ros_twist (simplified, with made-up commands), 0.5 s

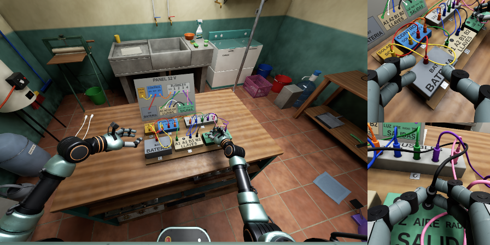R 653 -185 89, 88 22 -42, 30 -94 15, 5, tips 0 -10 144, 12 12 146, -12 12 146. L 497 222 242, 63 -52 -58, -64 -77 0, 32, tips 0 25 146, 12 -24 147, -12 -24 146. Base. Head 0 48. Camera 131 1 746, 67 0 -74, 0 -100 0

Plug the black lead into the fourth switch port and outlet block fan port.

right_twist: {linear: {x: 0.001, y: -0.001, z: 0.009}, angular: {x: 0.00, y: -0.01, z: 0.00}}
right_gripper: {position: 0.000}
right_thumb: {thumb_x: 0.000, thumb_y: 0.000, thumb_z: 0.000}
right_index: {index_x: 0.000, index_y: 0.000, index_z: 0.000}
right_middle: {middle_x: 0.000, middle_y: 0.000, middle_z: 0.000}
left_twist: {linear: {x: 0.000, y: 0.000, z: 0.000}, angular: {x: 0.00, y: 0.00, z: 0.00}}
left_gripper: {position: 0.032}
left_thumb: {thumb_x: 0.000, thumb_y: 0.000, thumb_z: 0.000}
left_index: {index_x: 0.000, index_y: 0.000, index_z: 0.000}
left_middle: {middle_x: 0.000, middle_y: 0.000, middle_z: 0.000}
cmd_vel: {linear: {x: 0.000, y: 0.000}, angular: {z: 0.000}}
head: {pan: 0.00, tilt: 0.00}
